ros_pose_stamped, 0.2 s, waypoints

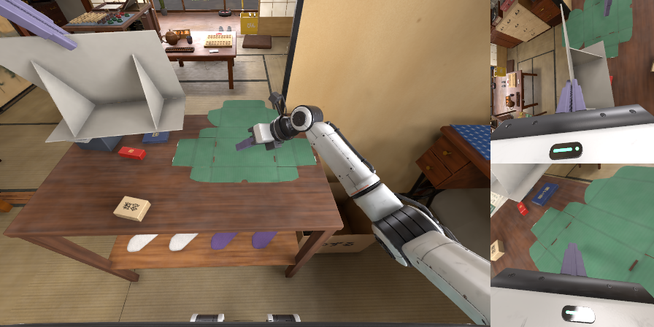R 616 17 806, 32 64 -70, 53 -73 -42, 0. L 644 403 1116, 50 -36 -79, -86 -12 -50, 3. Base. Head 0 50. Camera 147 0 1276, 64 0 -77, 0 -100 0
right_pose: {position: {x: 0.6155, y: 0.0175, z: 0.8064}, orientation: {x: -0.896, y: -0.214, z: -0.252, w: 0.297}}
right_gripper: {position: 0.0000}
left_pose: {position: {x: 0.6440, y: 0.4029, z: 1.1163}, orientation: {x: -0.675, y: 0.661, z: -0.324, w: 0.050}}
left_gripper: {position: 0.0025}
base: {forward: 0.0000, left: 0.0000, turn_left: 0.000}
head: {pan: 0.000, tilt: 0.872}

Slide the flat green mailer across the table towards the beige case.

right_pose: {position: {x: 0.6125, y: 0.0195, z: 0.7914}, orientation: {x: -0.896, y: -0.214, z: -0.252, w: 0.297}}
left_pose: {position: {x: 0.6438, y: 0.4029, z: 1.1173}, orientation: {x: -0.674, y: 0.661, z: -0.326, w: 0.052}}
left_gripper: {position: 0.0000}
head: {pan: -0.003, tilt: 0.872}
